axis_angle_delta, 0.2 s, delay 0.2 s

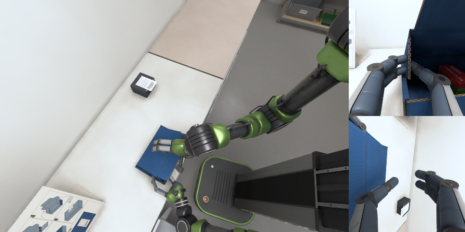R 480 16 270, 82 12 -56, 55 8 83, 32, tips 0 -25 146, 12 24 147, -12 24 147. L 489 114 104, 95 -32 1, -32 -94 -9, 0, tips 0 9 143, 12 -7 146, -12 -6 144. Base. Camera 355 138 903, 16 -39 -91, -96 -29 -4

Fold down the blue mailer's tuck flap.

right position: 0.0 0.0 0.0; gripper: 3.2; thumb: 0.0 0.0 0.0; index: 0.0 0.1 0.0; middle: 0.0 0.1 0.0
left position: -1.2 0.3 -0.1; gripper: 0.3; thumb: 0.0 0.2 0.0; index: 0.0 -0.2 0.0; middle: 0.0 -0.2 0.0
base: 0.0 0.0 0.0
